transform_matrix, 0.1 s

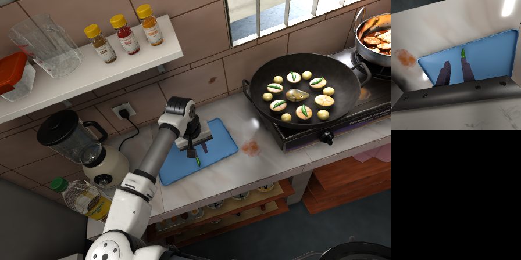R 703 136 739, 0 -1 -100, -4 100 -1, 26. Base. Camera 288 102 1382, 62 3 -78, -25 -94 -24
matrix: -0.999 -0.037 -0.004 0.703 -0.037 0.999 -0.008 0.136 0.004 -0.008 -1.000 0.739; gripper: 0.026
base: 0.000 0.000 0.000

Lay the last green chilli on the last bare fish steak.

matrix: -0.998 -0.065 -0.003 0.715 -0.065 0.998 0.002 0.156 0.003 0.003 -1.000 0.720
